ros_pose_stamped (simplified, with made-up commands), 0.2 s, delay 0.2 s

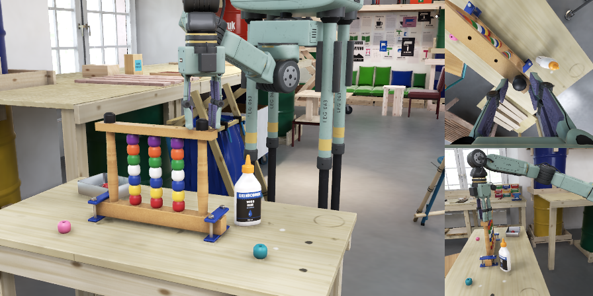R 868 52 250, 0 -1 -100, -72 70 0, 41. Camera 1731 499 414, -88 -41 -23, -42 91 0
pose: {position: {x: 0.8678, y: 0.0522, z: 0.2498}, orientation: {x: 0.389, y: -0.921, z: 0.002, w: 0.002}}
gripper: {position: 0.0407}

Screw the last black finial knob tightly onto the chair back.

pose: {position: {x: 0.8310, y: 0.0505, z: 0.2883}, orientation: {x: 0.478, y: -0.878, z: 0.002, w: 0.002}}
